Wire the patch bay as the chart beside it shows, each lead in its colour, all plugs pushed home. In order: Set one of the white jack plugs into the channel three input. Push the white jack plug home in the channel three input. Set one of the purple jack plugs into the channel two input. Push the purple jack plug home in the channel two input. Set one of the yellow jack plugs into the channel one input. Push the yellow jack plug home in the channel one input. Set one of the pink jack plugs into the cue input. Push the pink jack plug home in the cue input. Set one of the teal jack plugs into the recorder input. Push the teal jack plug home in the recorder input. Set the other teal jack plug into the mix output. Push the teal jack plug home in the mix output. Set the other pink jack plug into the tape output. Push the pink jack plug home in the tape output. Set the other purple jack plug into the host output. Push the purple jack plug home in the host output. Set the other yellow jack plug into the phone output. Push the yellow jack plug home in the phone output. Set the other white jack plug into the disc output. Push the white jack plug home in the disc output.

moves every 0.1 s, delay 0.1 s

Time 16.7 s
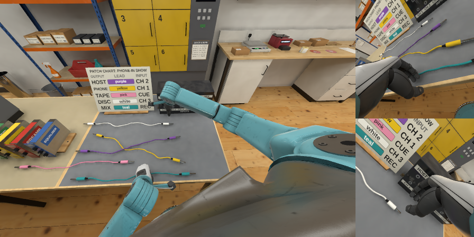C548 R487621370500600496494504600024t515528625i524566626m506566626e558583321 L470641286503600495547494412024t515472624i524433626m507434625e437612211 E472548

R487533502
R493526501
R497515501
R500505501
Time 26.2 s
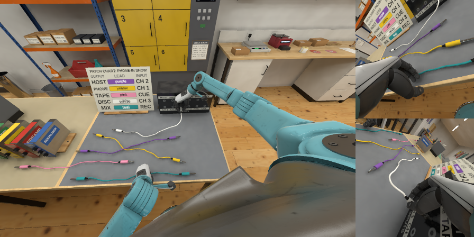C548 R506628384500600504400500492007t517536624i524559626m507558625e566571327 L470641286503600495547494412024t515472624i524433626m507434625e437612211 E472548

hold
R501499502t500513496i498493498m499493497
R501499500t501500500i501500500m501500500
Rt500499500i500501500m501501500
Rt501499500i500502500m501502500
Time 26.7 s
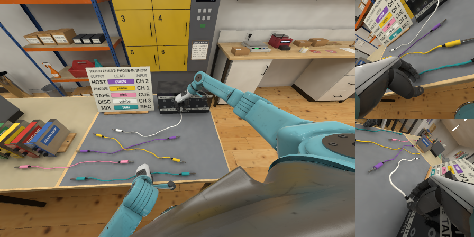C548 R507628384500600504400500492009t517535624i524559626m506559626e566571327 L470641286503600495547494412024t515472624i524433626m507434625e437612211 E472548

Rt500499499i499502499m500502499
Rt500498500i500503500m500502500
R500501499t499495500i500504500m500504500
Rt499496500i500502500
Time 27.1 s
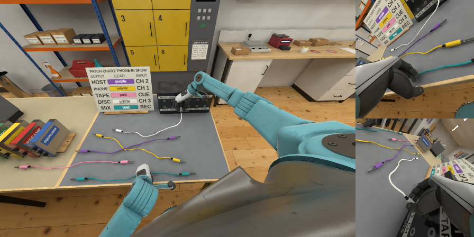C548 R507628384500600504400500492014t517534624i524562625m507562625e566571327 L470641286503600495547494412024t515472624i524433626m507434625e437612211 E472548

Rt499497500m499502500
Rt499499500
hold
hold
R500500498502497499500
